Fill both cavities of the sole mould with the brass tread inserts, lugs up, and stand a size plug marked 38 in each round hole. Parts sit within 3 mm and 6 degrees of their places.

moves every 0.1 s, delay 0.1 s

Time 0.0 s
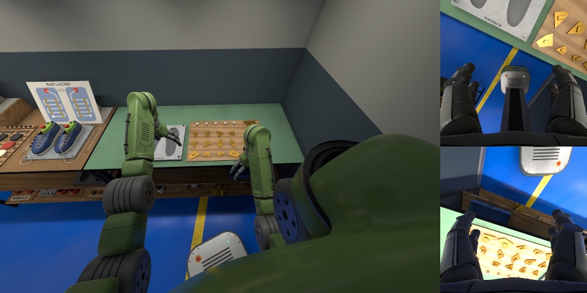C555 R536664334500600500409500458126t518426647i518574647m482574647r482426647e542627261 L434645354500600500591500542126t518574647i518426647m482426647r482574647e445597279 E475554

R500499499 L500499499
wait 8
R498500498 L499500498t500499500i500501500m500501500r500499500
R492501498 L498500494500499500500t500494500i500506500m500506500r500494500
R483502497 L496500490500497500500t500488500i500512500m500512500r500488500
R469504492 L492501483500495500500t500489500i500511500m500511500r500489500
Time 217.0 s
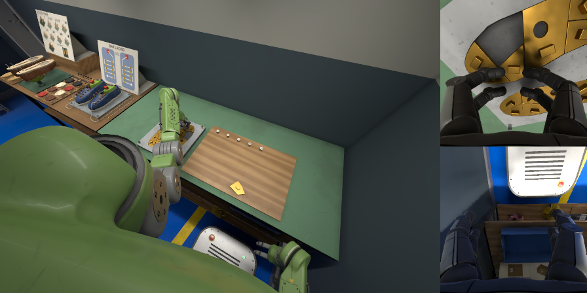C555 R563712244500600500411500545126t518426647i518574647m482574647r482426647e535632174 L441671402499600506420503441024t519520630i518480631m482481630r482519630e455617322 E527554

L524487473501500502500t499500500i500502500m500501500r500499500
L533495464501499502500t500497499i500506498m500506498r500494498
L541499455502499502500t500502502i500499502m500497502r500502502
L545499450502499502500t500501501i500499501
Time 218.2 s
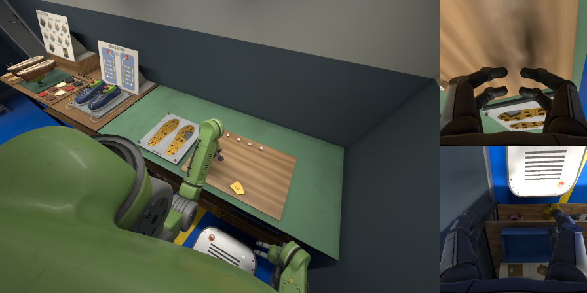C555 R563712244500600500411500545126t518426647i518574647m482574647r482426647e534632175 L490665349489598516421501438019t518517631i518483630m482482631r482517631e469635274 E527554

Re501500500 L546500449502499502500e493487481
Re501500500 L545500450501499502500e495485489
Re501500500 L539501457501499502500e498484495
Re500500500 L532501464e501485498
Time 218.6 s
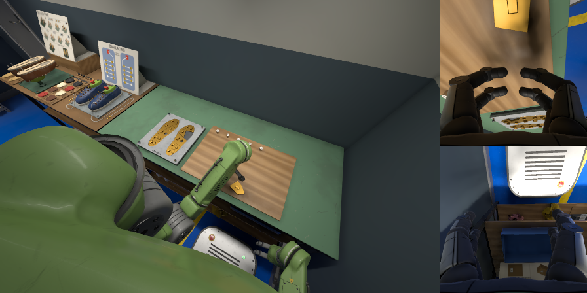C555 R563712244500600500411500545126t518426647i518574647m482574647r482426647e535632175 L510665327484597520422500437019t518517631i518483630m482482631r482517631e466630266 E527554

L522500475500500500500e502491500
Re499500500 L513500485500500500500e502493501
L506500493
L502500498
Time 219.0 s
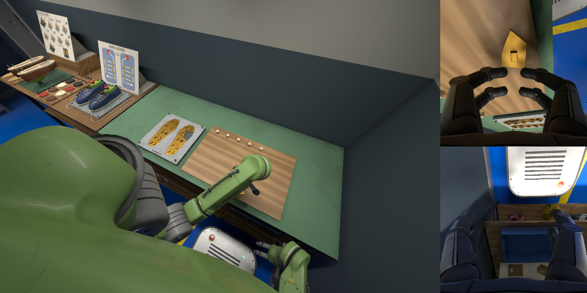C555 R562712244500600500411500545126t518426647i518574647m482574647r482426647e534632175 L520665316482596522423500437019t518517631i518483630m482482631r482517631e467625265 E527554

hold
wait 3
L499500500
L499501500
hold
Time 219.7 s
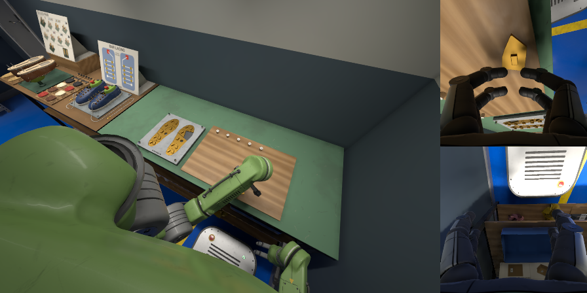C555 R562712244500600500411500545126t518426647i518574647m482574647r482426647e534632175 L520665315483596521423500437019t518517631i518483630m482482631r482517631e467625265 E527554

hold
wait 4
L499503500500498500500
L499507500500496500500
L499513500500495500500
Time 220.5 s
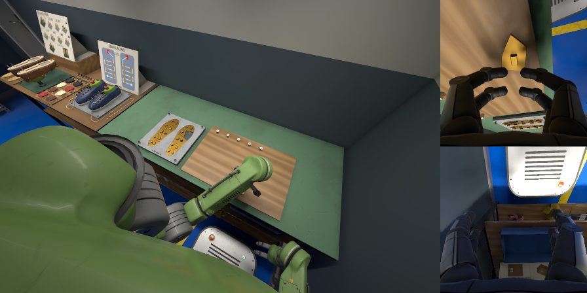C555 R563712244500600500411500545126t518426647i518574647m482574647r482426647e534632175 L520665315482596521423500436019t518517631i518483630m482482631r482517631e467625266 E527554

L499517500500495500500t500497500i500502500m500503500r500497500
L499514500500497500500t500494500i500505500m500505500r500495500
L500509499m500505500r500495500
L500505500t500496500i500505500m500505500r500495500
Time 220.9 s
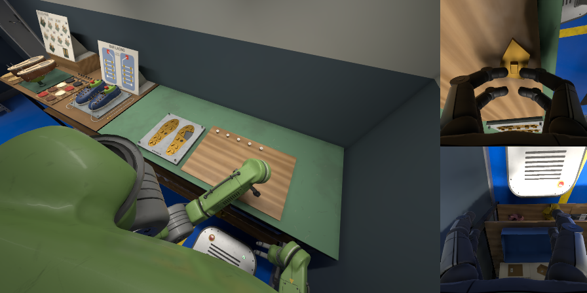C555 R562712244500600500411500545126t518426647i518574647m482574647r482426647e534632175 L520672315481596520428500431014t518514631i518485630m482485631r482515631e467629266 E527554

L500504500t500502500i500505500m500505500r500495500
Li500499500m500505500r500495500
Li500499500m500505500r500495500
Lm500505500r500495500
